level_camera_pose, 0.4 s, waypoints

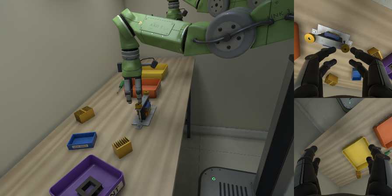R 139 206 1061, 0 100 0, -78 0 -63, 126, tips 18 -74 147, 18 74 147, -18 74 147, -18 -74 147. L -80 315 585, -5 100 -2, 1 -2 -100, 35, tips 19 25 147, 18 -25 147, -18 -25 146, -18 25 146. Base. Camera 435, -5 49 87, 99 11 0
R535551515500600500422500437126t500500500i500500500m500500500r500500500 L480579396495600498501498400035t500500500i500500500m500500500r500500500 B500500500

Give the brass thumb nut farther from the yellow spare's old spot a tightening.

R535552515 L478583393494600497540500408027t500495500i500506500m500505500r500495500
